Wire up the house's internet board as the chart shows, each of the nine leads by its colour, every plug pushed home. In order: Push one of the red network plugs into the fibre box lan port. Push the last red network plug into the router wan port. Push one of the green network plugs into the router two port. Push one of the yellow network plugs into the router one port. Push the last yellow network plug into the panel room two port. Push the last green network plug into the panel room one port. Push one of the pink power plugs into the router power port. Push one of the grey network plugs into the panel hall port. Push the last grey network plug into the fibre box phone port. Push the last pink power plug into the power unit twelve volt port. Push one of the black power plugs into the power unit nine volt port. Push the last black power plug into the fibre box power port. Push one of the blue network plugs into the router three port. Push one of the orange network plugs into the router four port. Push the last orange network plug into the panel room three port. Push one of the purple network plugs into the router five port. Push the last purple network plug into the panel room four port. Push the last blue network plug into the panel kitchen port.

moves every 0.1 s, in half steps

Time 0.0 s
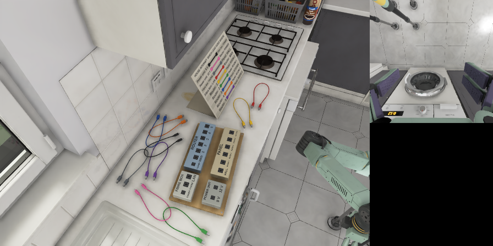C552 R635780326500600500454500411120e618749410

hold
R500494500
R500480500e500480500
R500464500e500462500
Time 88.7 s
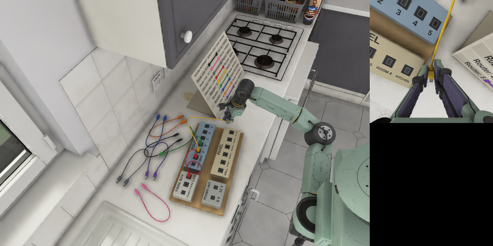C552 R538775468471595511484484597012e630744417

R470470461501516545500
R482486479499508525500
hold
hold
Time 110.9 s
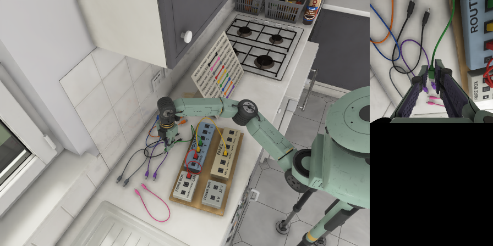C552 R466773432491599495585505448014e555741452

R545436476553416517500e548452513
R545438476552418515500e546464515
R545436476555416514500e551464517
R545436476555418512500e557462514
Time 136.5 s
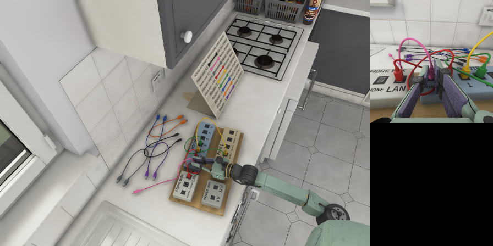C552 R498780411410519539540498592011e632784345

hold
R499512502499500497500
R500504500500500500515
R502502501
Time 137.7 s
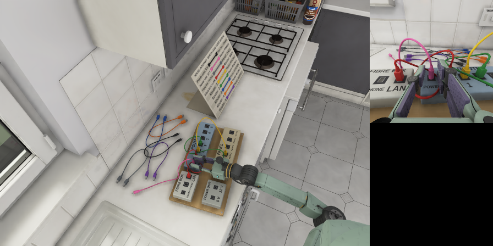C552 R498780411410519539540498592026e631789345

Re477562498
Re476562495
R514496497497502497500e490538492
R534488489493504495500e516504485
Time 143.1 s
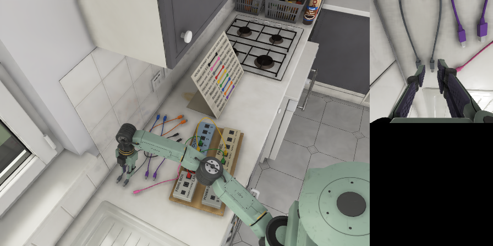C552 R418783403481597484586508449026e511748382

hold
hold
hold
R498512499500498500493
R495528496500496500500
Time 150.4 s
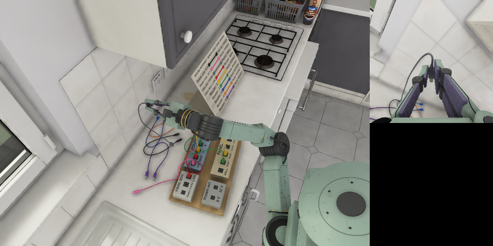C552 R461682414418517555533437570012e575732401

hold
hold
hold
B499501500
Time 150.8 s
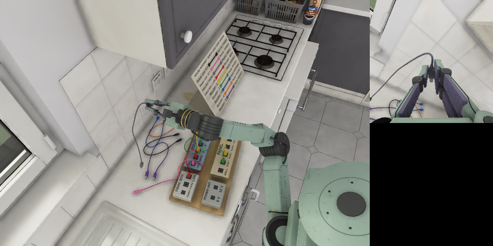C552 R461682414418517555533437570012e575732400

B494506500
B486512500
B478519500
B470526500
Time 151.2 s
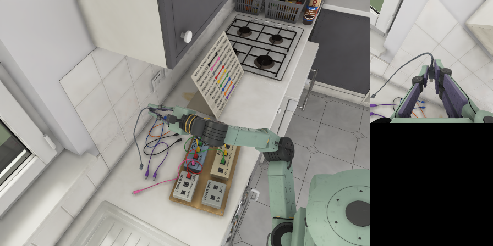C552 R465682406418517555533437570012e578732395

B463532500
B458536500
B455539500
B454540500
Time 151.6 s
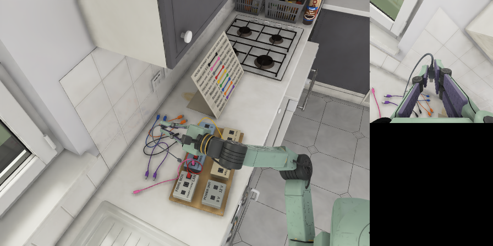C552 R477682386418517555533437570012e590732375

B453541500
B454540501
B456538500
R499500502 B459535500
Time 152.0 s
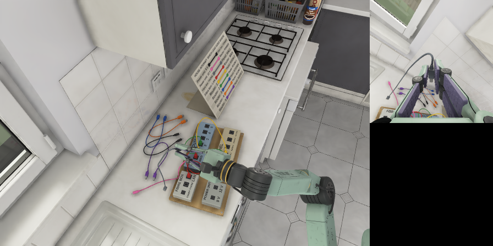C552 R490682363418517555533437570012e603732353

B465530500
B472524500
B479518500
B487512500
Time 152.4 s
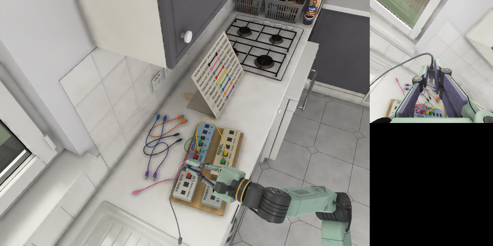C552 R498682350418517555533437570012e611732338

B494505500
hold
hold
hold
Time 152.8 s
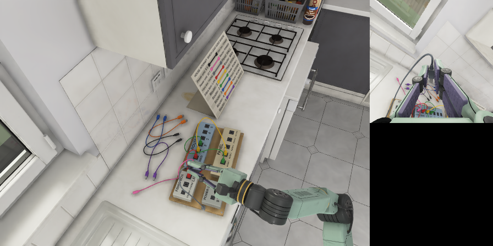C552 R498682350418517555533437570012e612732337

hold
hold
hold
hold
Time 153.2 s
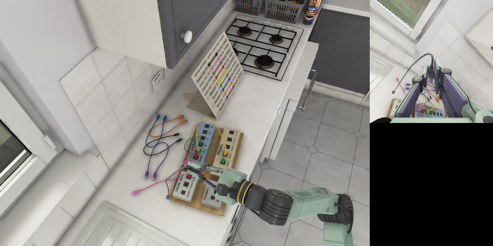C552 R498682350418517555533437570012e612732337

hold
hold
hold
hold
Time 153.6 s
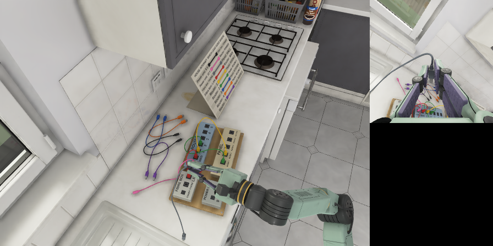C552 R498682350418517555533437570012e612732336

hold
hold
hold
hold
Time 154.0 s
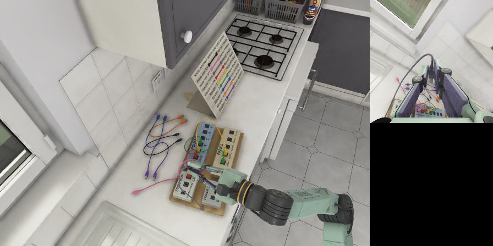C552 R498682350418517555533437570012e612732336

hold
hold
hold
hold
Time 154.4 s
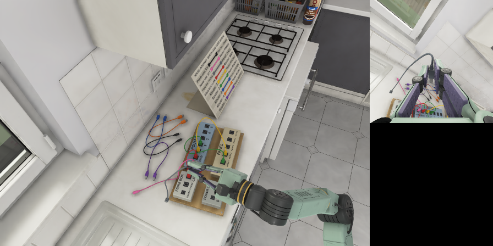C552 R498682350418517555533437570012e612732336

hold
hold
hold
hold
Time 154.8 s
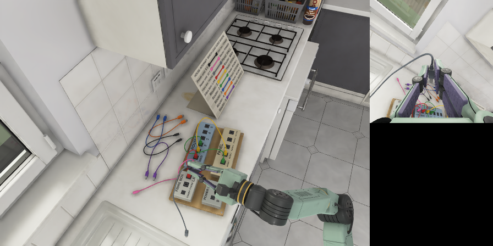C552 R498682350418517555533437570012e612732336

hold
hold
hold
hold
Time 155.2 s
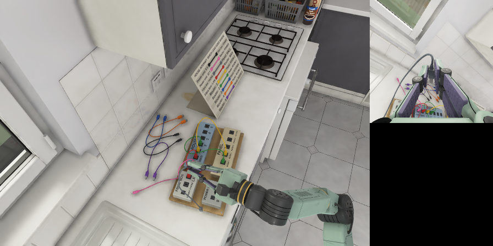C552 R498682350418517555533437570012e612732336

hold
hold
hold
hold
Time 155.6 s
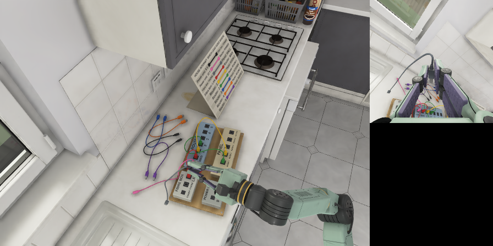C552 R498682350418517555533437570012e612732336

hold
hold
hold
hold
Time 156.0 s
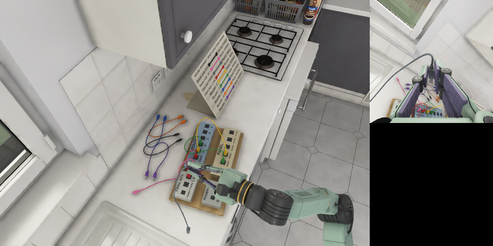C552 R498682350418517555533437570012e612732336

hold
hold
hold
hold
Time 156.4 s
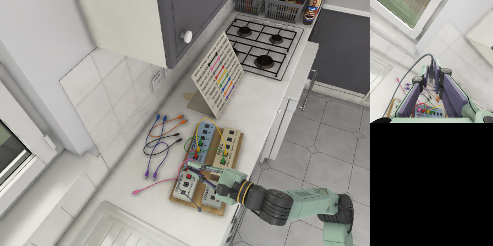C552 R498682350418517555533437570012e612732336

hold
hold
hold
hold
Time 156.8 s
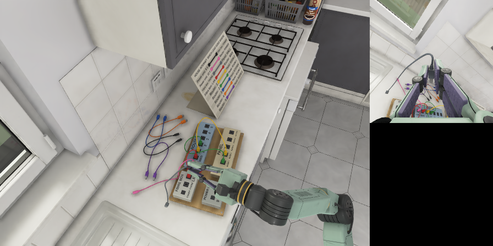C552 R498682350418517555533437570012e612732336

hold
hold
hold
hold
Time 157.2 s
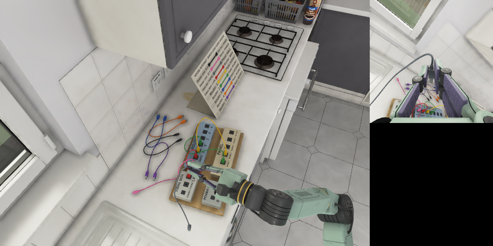C552 R498682350418517555533437570012e612732336

hold
hold
hold
hold
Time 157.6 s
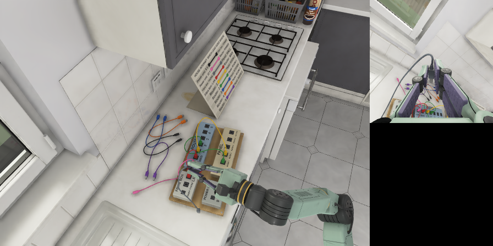C552 R498682350418517555533437570012e612732336

hold
hold
hold
hold
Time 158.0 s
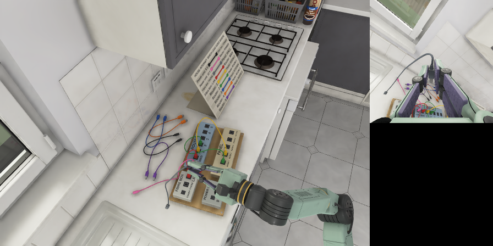C552 R498682350418517555533437570012e612732336

hold
hold
hold
hold
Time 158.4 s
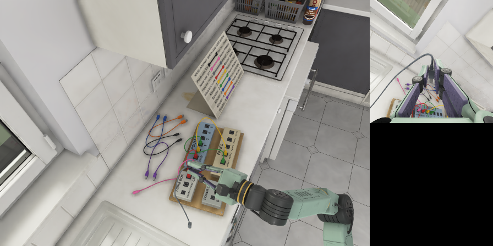C552 R498682350418517555533437570012e612732336

hold
hold
hold
hold
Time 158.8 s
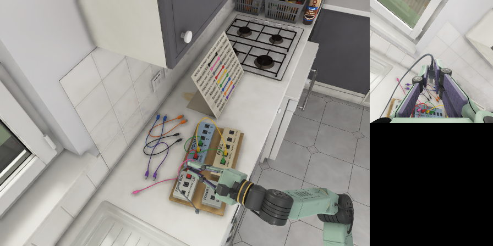C552 R498682350418517555533437570012e612732336

hold
hold
hold
hold
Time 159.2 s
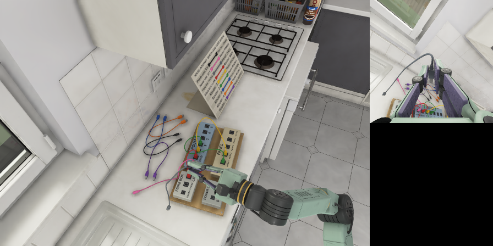C552 R498682350418517555533437570012e612732336

hold
hold
hold
hold
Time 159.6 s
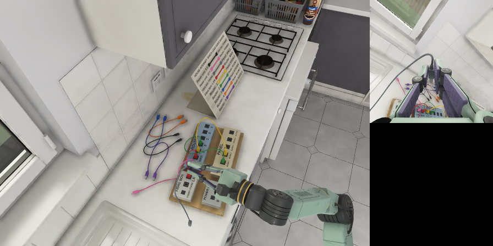C552 R498682350418517555533437570012e612732336

hold
hold
hold
hold
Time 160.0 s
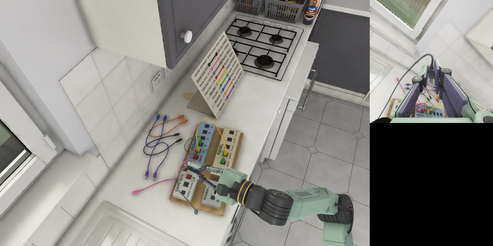C552 R498682350418517555533437570012e612732336

hold
hold
hold
hold
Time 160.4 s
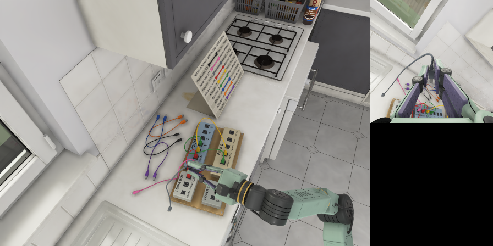C552 R498682350418517555533437570012e612732336

hold
hold
hold
hold
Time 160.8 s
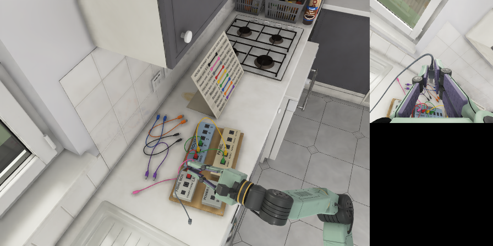C552 R498682350418517555533437570012e612732336

hold
hold
hold
hold
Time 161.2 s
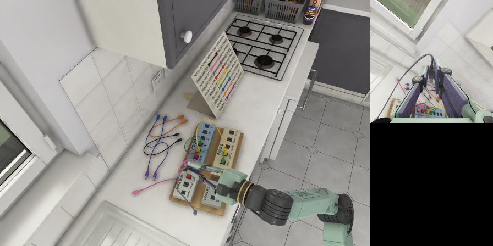C552 R498682350418517555533437570012e612732336

hold
hold
hold
hold
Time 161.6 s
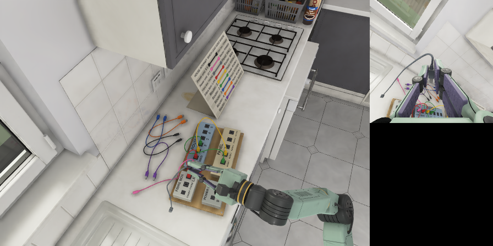C552 R498682350418517555533437570012e612732336

hold
hold
hold
hold
